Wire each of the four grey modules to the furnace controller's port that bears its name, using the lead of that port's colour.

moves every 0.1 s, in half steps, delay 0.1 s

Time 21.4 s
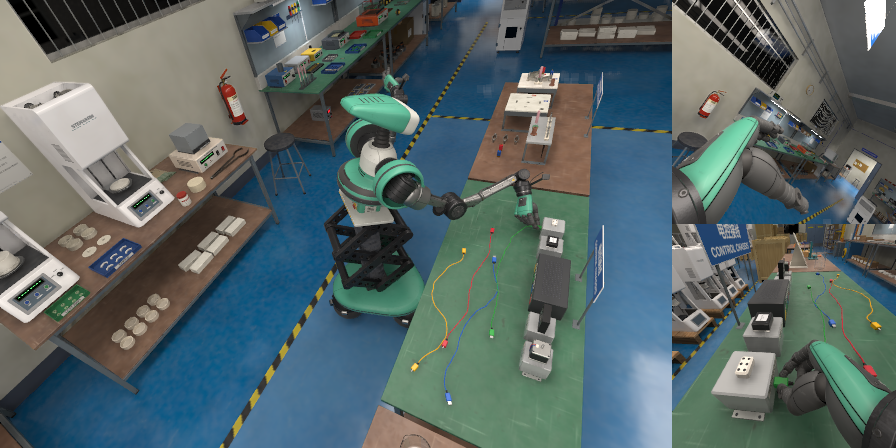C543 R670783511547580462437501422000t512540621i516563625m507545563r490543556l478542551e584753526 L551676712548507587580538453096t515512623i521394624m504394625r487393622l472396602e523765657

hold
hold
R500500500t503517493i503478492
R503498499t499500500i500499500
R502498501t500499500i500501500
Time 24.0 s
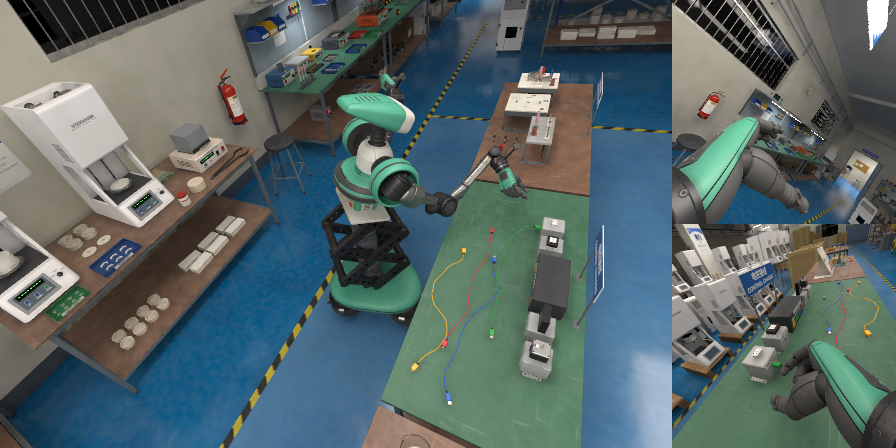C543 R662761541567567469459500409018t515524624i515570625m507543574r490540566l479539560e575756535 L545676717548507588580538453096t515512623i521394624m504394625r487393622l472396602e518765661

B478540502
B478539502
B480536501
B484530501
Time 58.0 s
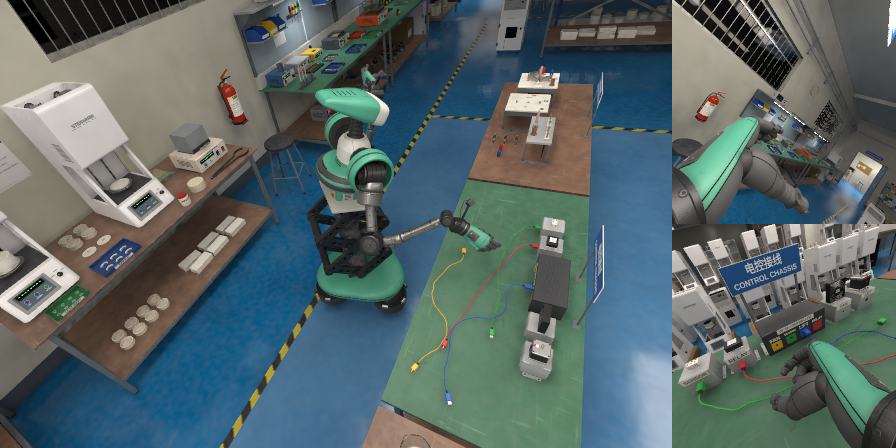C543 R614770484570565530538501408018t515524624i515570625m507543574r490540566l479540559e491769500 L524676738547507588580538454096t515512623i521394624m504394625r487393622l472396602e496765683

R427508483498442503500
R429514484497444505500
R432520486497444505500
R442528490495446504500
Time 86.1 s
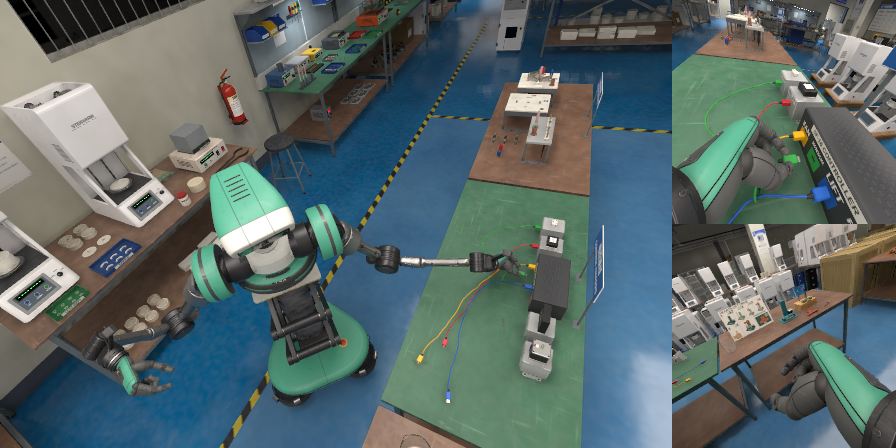C543 R342722348576561520526500403018t515524624i515570625m506543574r490540566l479539560e305758415 L631782454566570471463496407000t514463622i516440624m507455563r490458556l478458551e509761468

L504502498
hold
hold
hold
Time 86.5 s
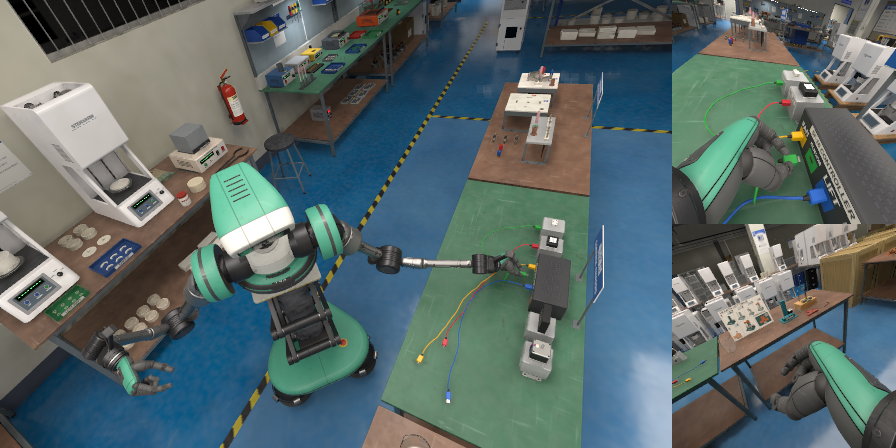C543 R342722348576561520526500403018t515524624i515570625m506543574r490540566l479539560e305758415 L632782453566570472465496406000t514463622i516440624m507455563r490458556l478458551e510760467

L500498500
hold
hold
hold
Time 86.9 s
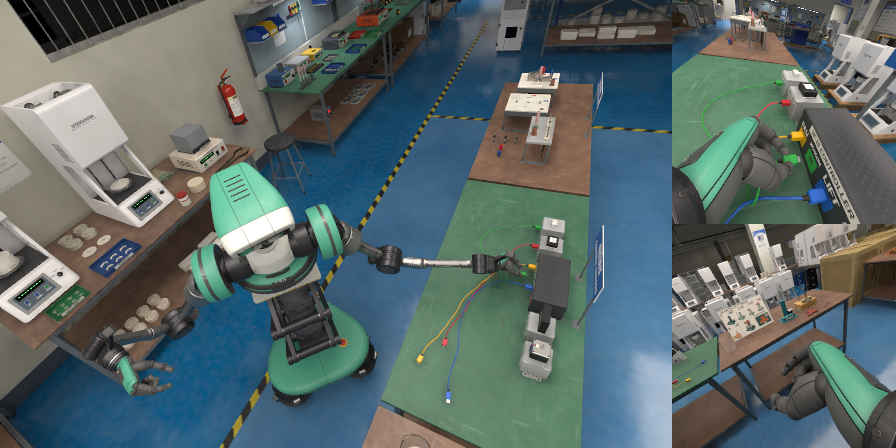C543 R342722348576561520526500403018t515524624i515570625m506543574r490540566l479539560e305758415 L632782453566570472465496406000t514463622i516440624m507455563r490458556l478458551e510760467

hold
L508500491496494499500
L518500483492488497500
L517498485493492496500
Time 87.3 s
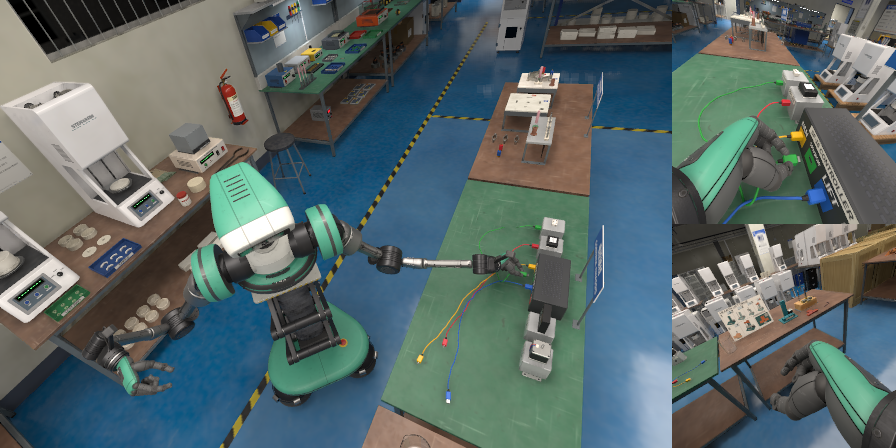C543 R342722348576561520526499403018t515524624i515570625m506543574r490540566l479539560e305758414 L632782453567569473466495406000t514463622i516440624m507455563r490458556l478458551e511760466

L511500491
L508500496
L508498496
L509498494
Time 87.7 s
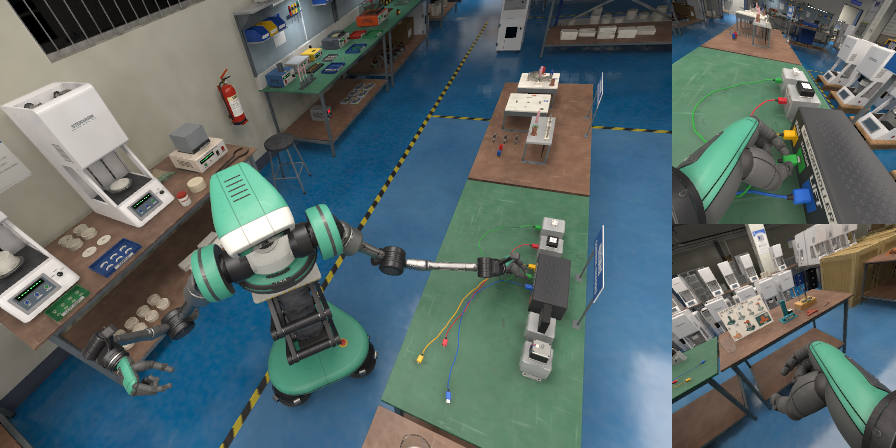C543 R342722348576561520526500403018t515524624i515570625m506543574r490540566l479539560e305758414 L636782450569567473470493405000t514463622i516440624m507455563r490458556l478458551e513757463

L509500494
L506500494500500500500
Lt508464480r500499499
hold
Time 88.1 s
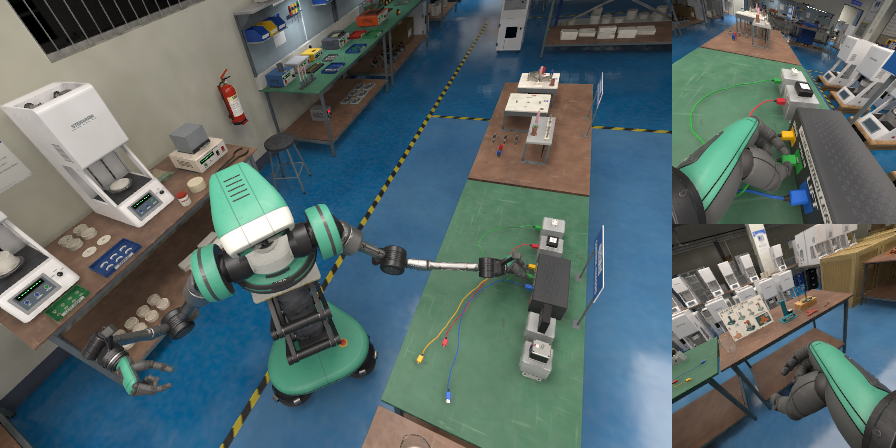C543 R342722348576561520526499403018t515524624i515570625m506543574r490540566l479539560e305758414 L636782450569567473470493405000t512462622i516440625m507455563r490458556l478458551e514756462

hold
L508504491
L512504486
L512504486
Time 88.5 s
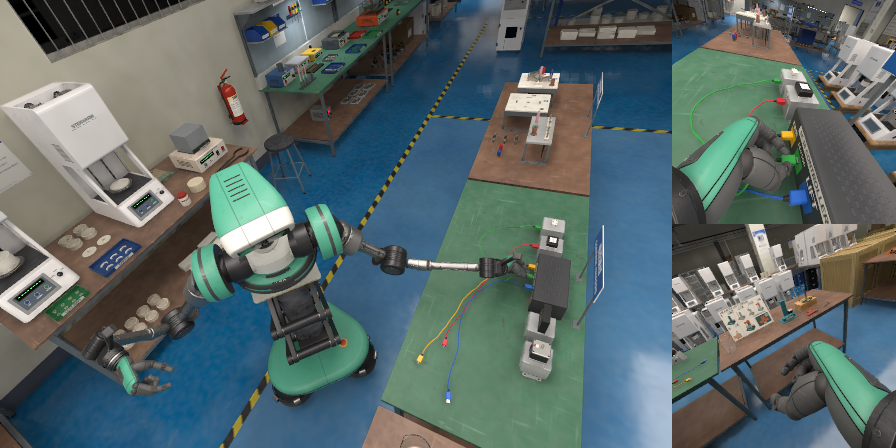C543 R342722348576561520526499403018t515524624i515570625m506543574r490540566l479539560e305758414 L637782450569567474470494405000t511462622i516439625m507455563r490457556l478458551e514755461

L514506486t510466481i509541475
L514508486
L513508485498502499500
Lt510466481i509542476
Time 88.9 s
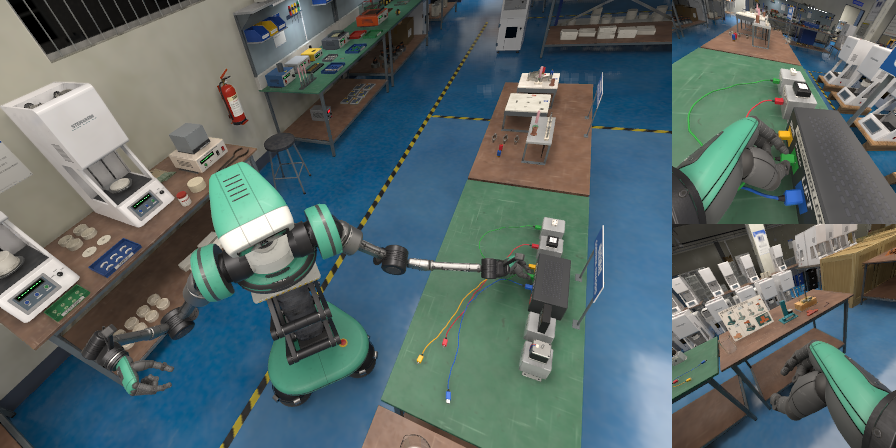C543 R341722349577561520526499404018t515524624i515570625m506543574r490540566l479539560e305758414 L638782449569568474471494405000t510460621i515437625m507455563r490457556l478458551e516754460

hold
hold
hold
L509510487498502499500
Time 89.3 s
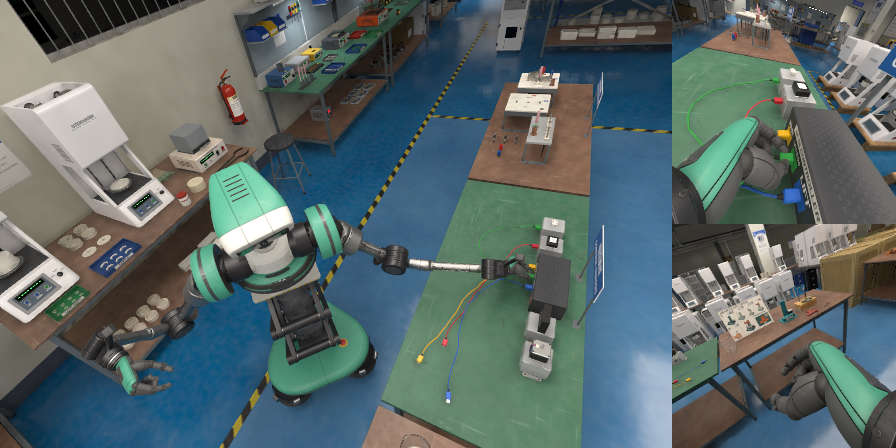C543 R341722349577561520526499403018t515524624i515570625m506543574r490540566l479539560e305758415 L638781448569567474471493405000t510457620i515435625m507455563r490457556l478458551e516754460

L510510485
L510510485497502498500
hold
L511510488499504497500
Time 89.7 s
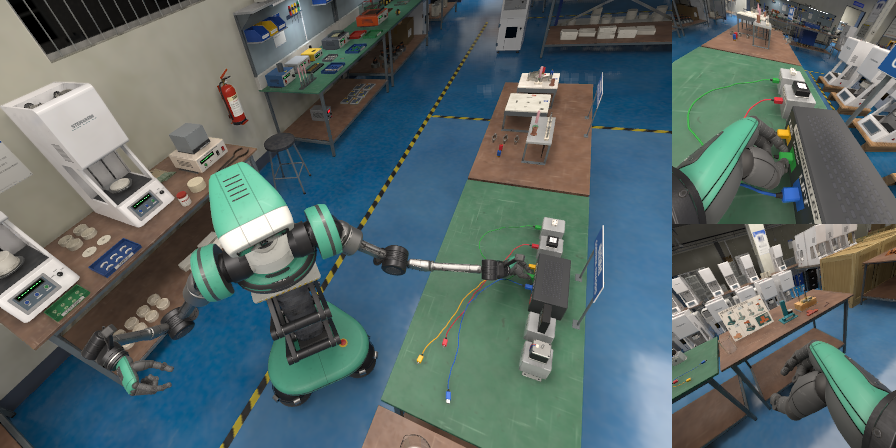C543 R341722349577561520526499403018t515524624i515570625m506543574r490540566l479539560e305758415 L638781448570566474471493404000t509456620i515434625m507455563r490457556l478458551e516754460

hold
hold
L506508492
L502504497
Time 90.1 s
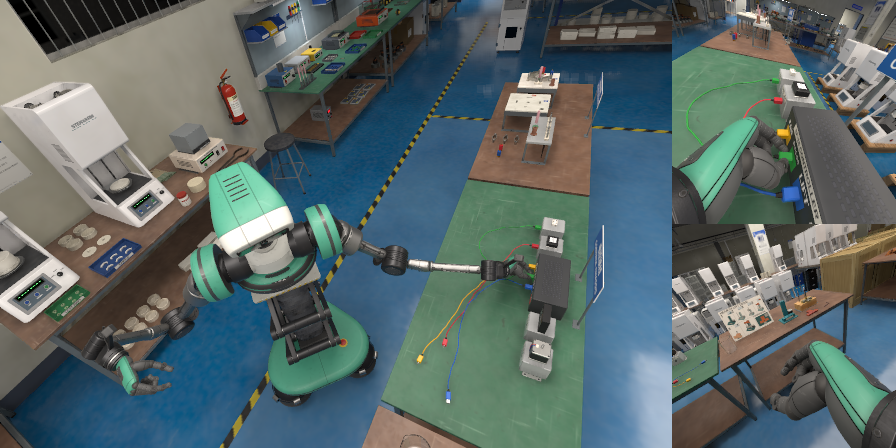C543 R341722349577561520526499403018t515524624i515570625m506543574r490540566l479539560e305758415 L638782448571566474471494405000t509456620i515434625m507455563r490457556l478458551e515754460

L500502500499504502500
L499500502
hold
L499500497
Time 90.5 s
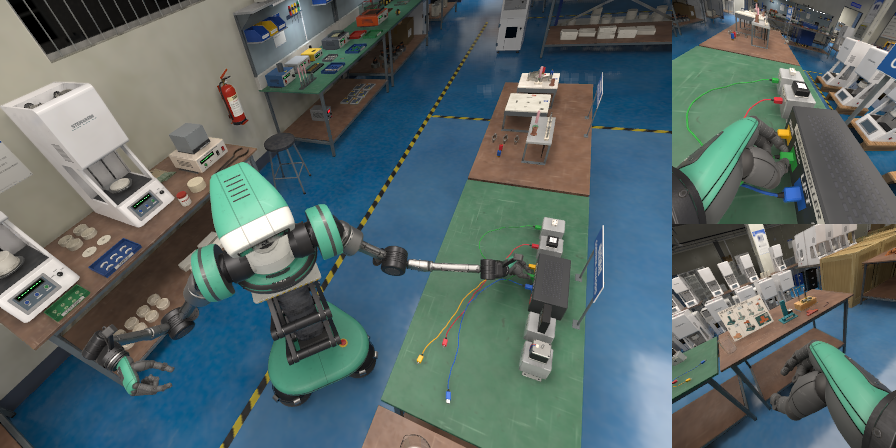C543 R342722348576561520526499403018t515524624i515570625m506543574r490540566l479539560e305758415 L638782448570566473470493405000t510456620i515434625m507455563r490457556l478458551e515755461

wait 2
Lt505483492i504525491
Lt499500500i500501500
Lt500501500i500499500
Li499498500
Lt501501500i500498500
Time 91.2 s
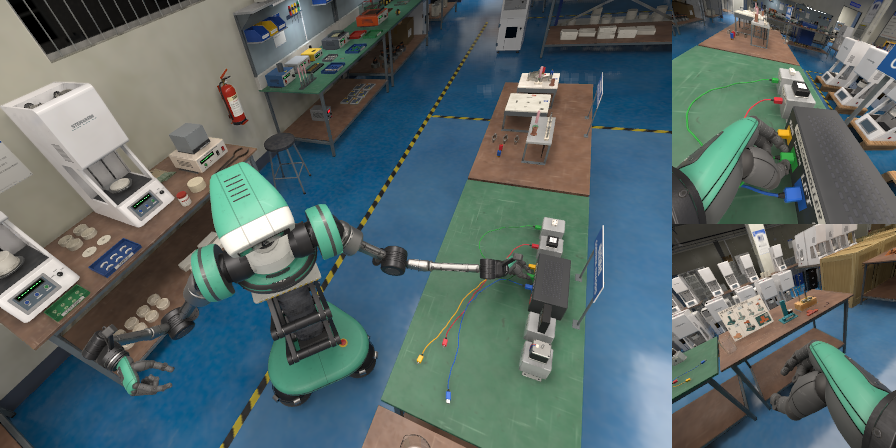C543 R342722348576561520526499403018t515524624i515570625m506543574r490540566l479539560e305758415 L637781448570566473469493405000t510459621i515433626m507455563r490457556l478458551e514755461

Lt500502500i500498500
Lt502511501i500496499m500501504r500501504l500501503
Lt503513502i500498499m500500506
Li500501500m500500506r500502507l501502506
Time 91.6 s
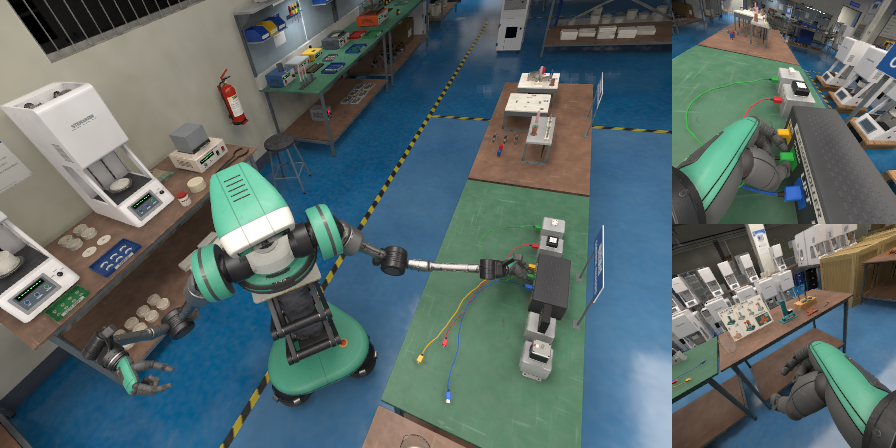C543 R342722348576561520526500403018t515524624i515570625m506543574r490540566l479539560e305758415 L637782448570566472469493405005t511463621i515430625m507456564r490458557l478459552e514755461

Lt503505502i500503501m500500506
Lt502502501i500503500m500501505r500500503l500500503
Lt501501501r500500502l500500502
Lr500500502
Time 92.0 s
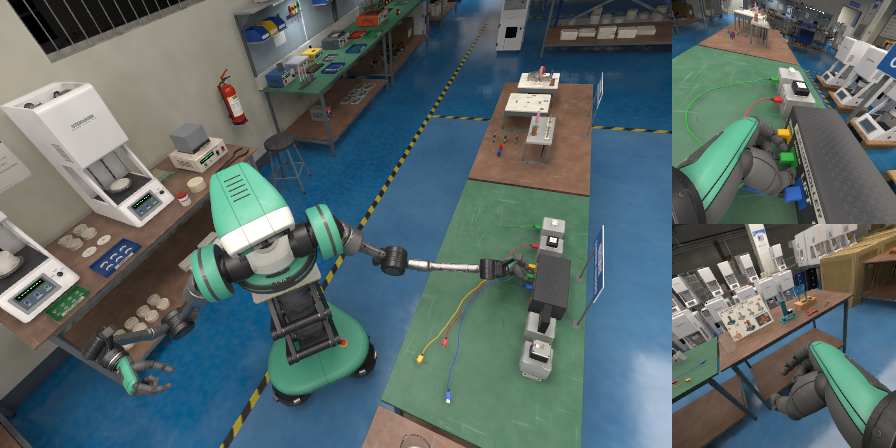C543 R342722348576561520526500403018t515524624i515570625m506543574r490540566l479539560e305758415 L637782448570566472469493405015t515473624i515431626m507456572r490459563l479461557e514755461

hold
Lr500500501l500500501
hold
hold
Ll501500500
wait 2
L497500505502504501500t500501500
L492502509503508502500
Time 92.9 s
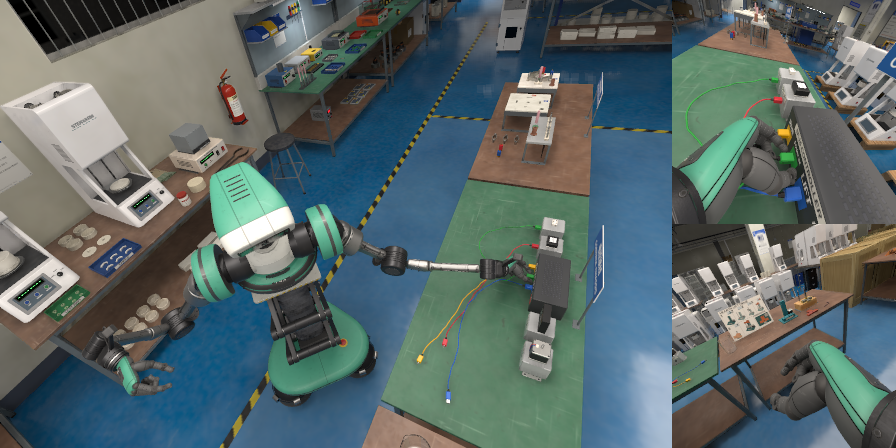C543 R342722348576561520526500403018t515524624i515570625m506543574r490540566l479539560e305758415 L637782448570566472469493405014t515474624i515432625m507457574r490459566l479461559e514755461

L489502509506510502500
L491502511506510502500
L492502509506510502500
L492500509506510502500t501497500i500502500
